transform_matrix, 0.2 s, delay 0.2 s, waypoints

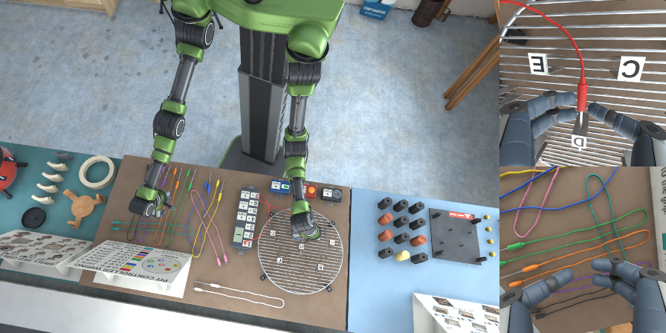R 661 -166 955, 0 0 -100, 100 0 0, 22, tips 0 -20 130, 12 19 131, -12 19 131. L 517 469 923, 4 -15 -99, -21 97 -16, 14, tips 0 15 127, 12 -17 131, -12 -15 130. Base. Camera 890 381 2389, -37 -17 -91, -41 91 0
right matrix: 0.000 1.000 -0.003 0.661 1.000 0.000 -0.001 -0.166 -0.001 -0.003 -1.000 0.955; gripper: 0.022; thumb: 0.000 -0.020 0.130; index: 0.012 0.019 0.131; middle: -0.012 0.019 0.131
left matrix: -0.977 -0.207 0.043 0.517 -0.212 0.966 -0.150 0.469 -0.010 -0.155 -0.988 0.923; gripper: 0.014; thumb: 0.000 0.015 0.127; index: 0.012 -0.017 0.131; middle: -0.012 -0.015 0.130
base: 0.000 0.000 0.000

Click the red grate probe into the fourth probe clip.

right matrix: 0.000 1.000 -0.002 0.661 1.000 0.000 0.000 -0.166 0.000 -0.002 -1.000 0.955; gripper: 0.021
left matrix: -0.975 -0.214 0.054 0.514 -0.221 0.958 -0.185 0.467 -0.013 -0.192 -0.981 0.923; gripper: 0.018; thumb: 0.000 0.017 0.129; middle: -0.012 -0.016 0.130
